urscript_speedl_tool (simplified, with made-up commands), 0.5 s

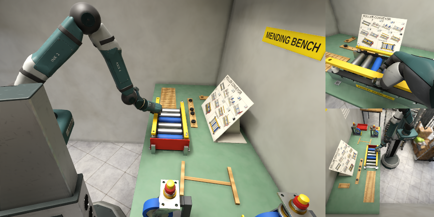R -28 529 823, 6 82 56, 99 0 -10, 9, tips 16 30 124, 15 63 126, 7 44 64. Base. Camera 654, 1 52 86, 100 -2 0

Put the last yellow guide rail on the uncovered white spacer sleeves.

speedl(in_tool([-0.004, 0.002, 0.004, 0.01, 0.00, 0.03]), a=5)
rq_move(255)
set_thumb([0.000, 0.000, 0.000])
set_index([0.000, 0.000, 0.000])
set_middle([0.000, 0.000, 0.000])
set_base([0.000, 0.000, 0.000])
